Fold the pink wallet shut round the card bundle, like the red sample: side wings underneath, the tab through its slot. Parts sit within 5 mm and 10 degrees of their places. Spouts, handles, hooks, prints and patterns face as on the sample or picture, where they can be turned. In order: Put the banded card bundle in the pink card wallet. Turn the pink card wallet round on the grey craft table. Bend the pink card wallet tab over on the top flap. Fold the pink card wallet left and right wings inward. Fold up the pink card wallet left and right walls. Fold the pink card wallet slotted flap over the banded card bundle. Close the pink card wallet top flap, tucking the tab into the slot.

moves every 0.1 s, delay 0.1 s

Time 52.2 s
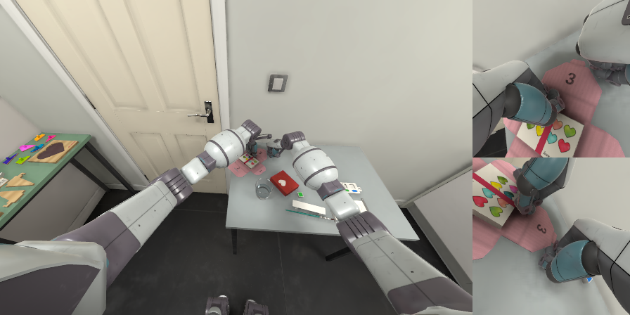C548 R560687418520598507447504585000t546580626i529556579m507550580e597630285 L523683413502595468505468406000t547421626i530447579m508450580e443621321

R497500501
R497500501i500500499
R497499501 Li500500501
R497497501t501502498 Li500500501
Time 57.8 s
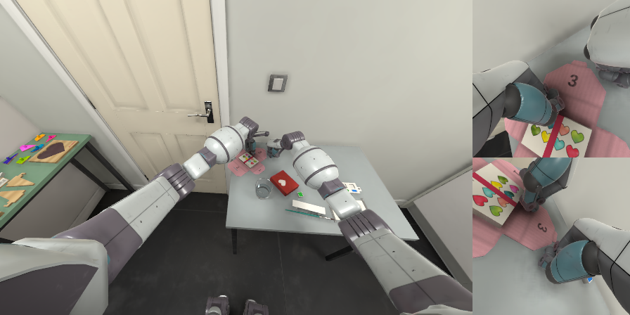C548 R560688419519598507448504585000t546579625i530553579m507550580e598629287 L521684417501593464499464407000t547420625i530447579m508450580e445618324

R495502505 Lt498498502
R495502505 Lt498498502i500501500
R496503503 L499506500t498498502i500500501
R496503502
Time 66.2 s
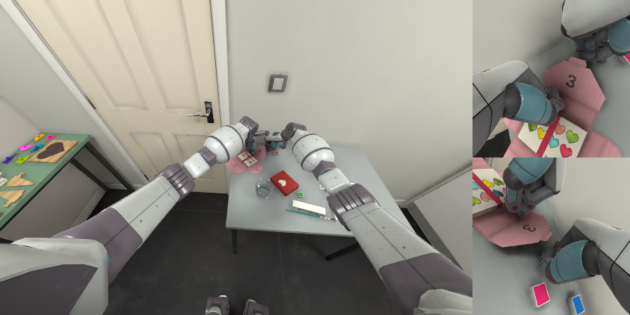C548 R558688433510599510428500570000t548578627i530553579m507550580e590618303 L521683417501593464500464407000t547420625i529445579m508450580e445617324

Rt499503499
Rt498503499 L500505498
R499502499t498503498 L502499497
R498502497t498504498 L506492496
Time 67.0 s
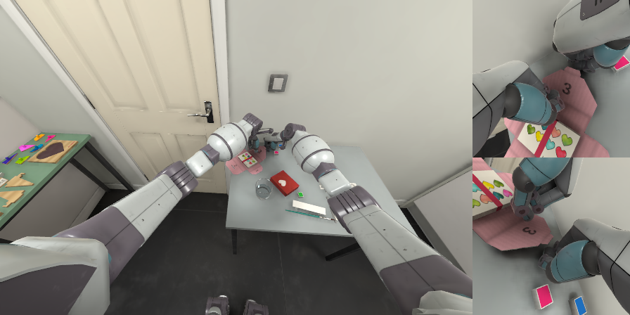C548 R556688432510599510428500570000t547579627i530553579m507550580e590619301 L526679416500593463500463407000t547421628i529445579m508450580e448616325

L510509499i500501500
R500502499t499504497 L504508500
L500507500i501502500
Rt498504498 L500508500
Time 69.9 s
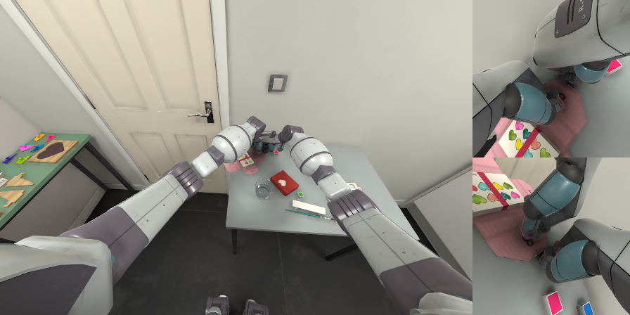C548 R553688429509599510428500570000t547581625i529556579m507550580e591621299 L530683416501593463500463407000t546420626i529445579m508450580e453616325

R509495494500506500500
R506494492500510500500t500499500
R503494491500512500500t500498500i500501500e512507486 Lt499498500i501500500
R503496492500511500500t500498500
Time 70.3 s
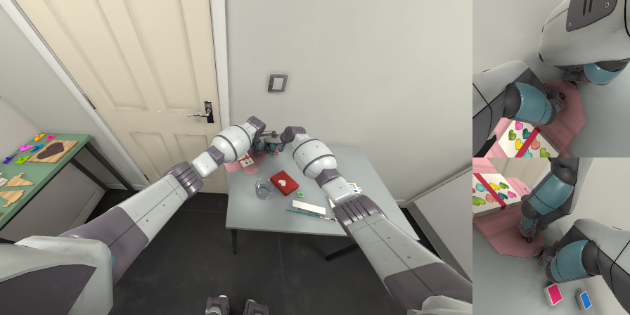C548 R556686426510599510435500576000t547579626i529555579m507550580e594623295 L529683416500593463500463407000t546420626i528445579m508450580e452616324

R501499495500507500500i500500499 Li500501500
Ri500500499
hold
R500502500
Rt500501500 Lt499498500
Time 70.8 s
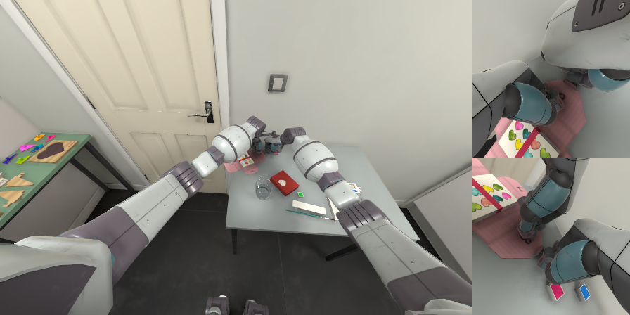C548 R557685425511599509442499581000t547578626i529556578m507550580e597624292 L530683416500593463500463407000t546420626i528445579m508450580e453616324

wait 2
R500501500i500499500
hold
Rt500501500
R500501500t499502500i501498500
Lt499497501
Rt499502499
R501503501i500499501 L499505499
R502505502 L499507499t499498500
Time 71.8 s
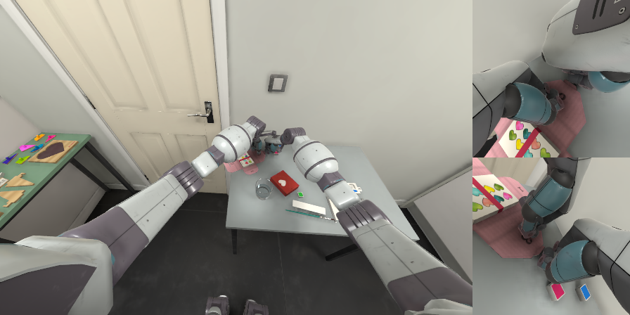C548 R557685424511599509441499581000t547578627i530554579m507550580e597625292 L530683417500593463500463407000t546420627i528445579m508450580e453616325

R503506502i500499501 L499509499
R503506503 L499510499
R500505502i500499501 L499510499
R495503501 L499510500
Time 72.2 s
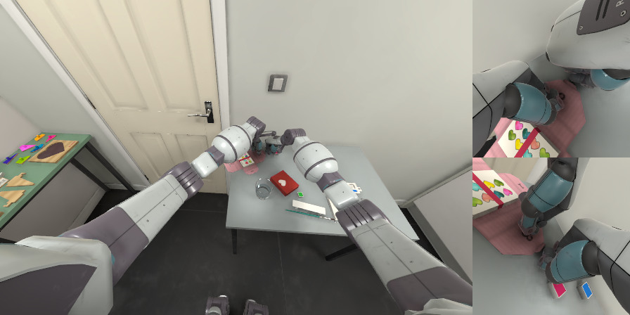C548 R558687425511599509441500581000t547578627i530553579m507550580e596625293 L530683417501593464500464407000t546420626i528445579m508450580e453616325

R493501499 Li501500500
R493500499 Lt500499501i501500500
R495499500 Li500500499
R496498501t499503498 Li499501501
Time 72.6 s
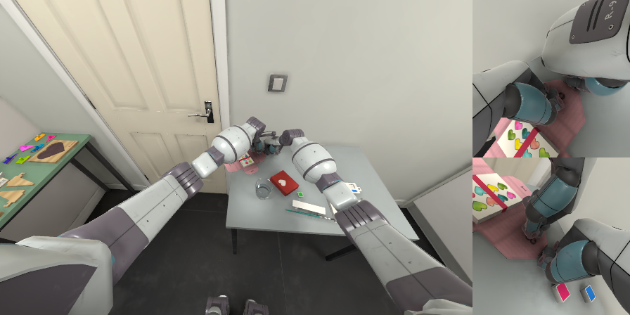C548 R555687424511599509442499581000t547578627i530553579m507550580e596625292 L530684417501594465499465406000t546420625i529444579m508450580e453616325

R497499501
R496500501499500500500t499504497
R497502501 Li501500500
R497502501t499504497
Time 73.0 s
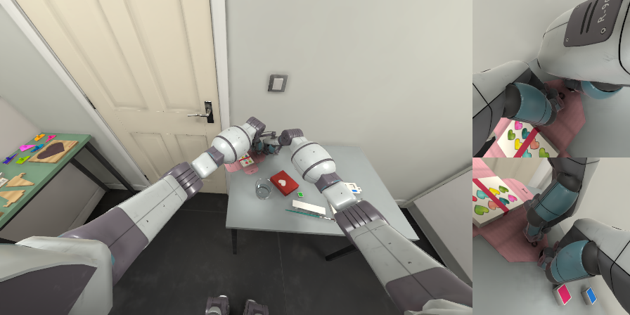C548 R554687424511599508442500581000t547578627i530553579m507550580e595625292 L530684417501594465499465406000t546420625i528445579m508450580e452617325

Rt499505497
Rt499505497 Li500501501
hold
hold
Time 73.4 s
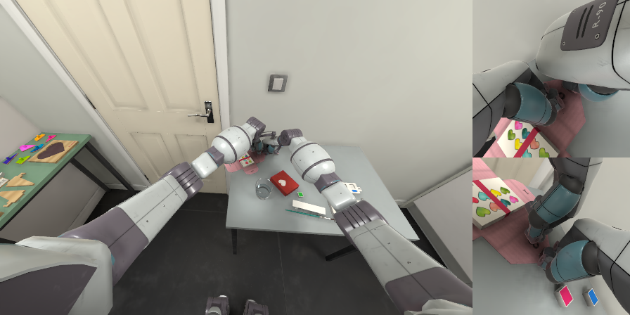C548 R553687424511599508442500581000t547579627i530553579m507550580e595626292 L530684417501594465499465406000t546420625i529445579m508450580e452617325

Rt499505496
Li499500500
R501501503t498506496 Li499500500
hold
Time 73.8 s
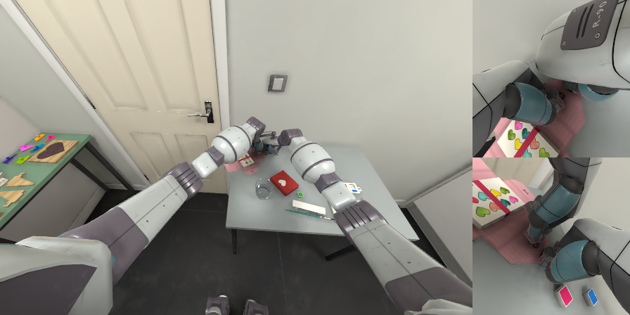C548 R553687424511599508442500581000t547579626i530553579m507550580e595626292 L530684417501594465499465406000t546420625i529445579m508450580e452617325

R500501503 Li500501500
R500502502
hold
Lt499498502
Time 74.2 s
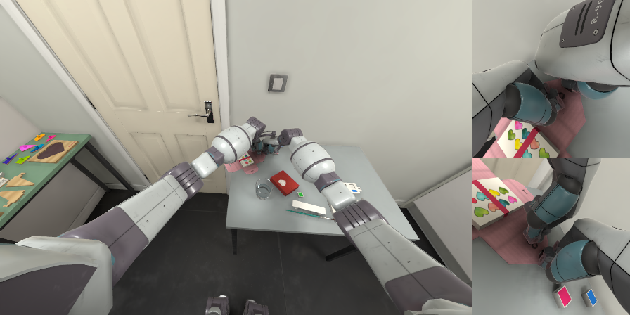C548 R553687424511599508442500581000t547579626i530554579m507550580e595625293 L530684417501594465499465406000t546420625i528445579m508450580e453617325

R501501502 L499507499
R503498503t498505496 L499503499
R504492504 L498497499
R503483505t499504497i500500501 L494488499t499499502
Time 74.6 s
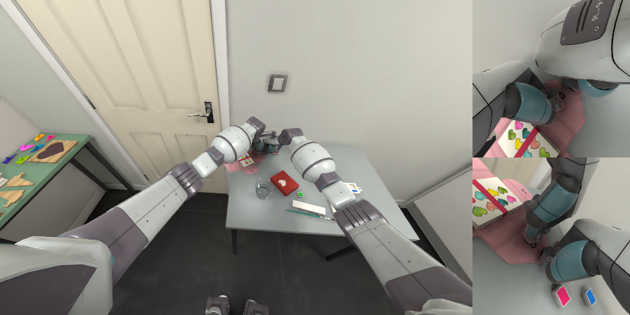C548 R554686424511599508442500581000t547579626i530554579m507550580e595625292 L530683416501593464500464407000t546419626i528445579m508450580e452616324

R500477505t500501499 L490481499e486495504
R497478504t500500499 L485482500501503499500t500499499e480496502
R495485502t500499500 L481490500502506498500t500500498e475501498
R493492503 L478497500504510497500t500501498
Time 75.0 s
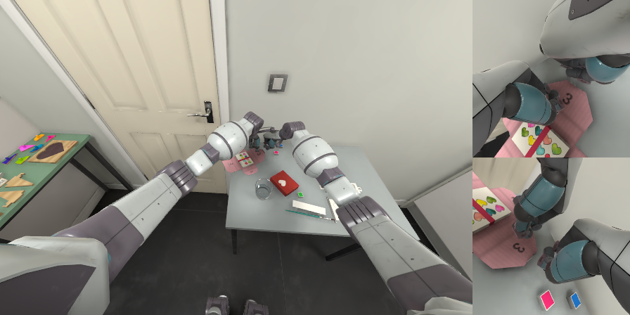C548 R554677426511599508442500581000t547578627i530554579m507550580e596623294 L525677416500594465497465407000t547421629i528445579m508450580e447615325

R491496504t499501499i500499500 L476499501505514496500t500500498
R488499504 L474501502506516496500
R484499504 L474500503507516496500
R481503502 L475502502507515496500t500499499i501501500
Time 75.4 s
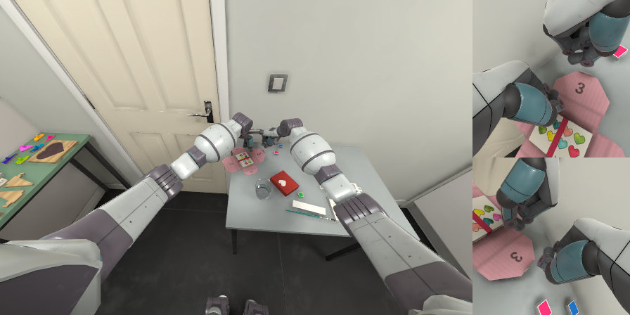C548 R550675428511599508442500581000t547578627i530553579m507550580e595622296 L516675417498596472478473406000t547422627i528445579m508450580e434618322

R479505502 L476503502506514497500
R481505502t499502499i500499501 L476502503506514497500t499498499i501502500
R482507502 L476503502505514498500
R486512500 L476503502505514498500
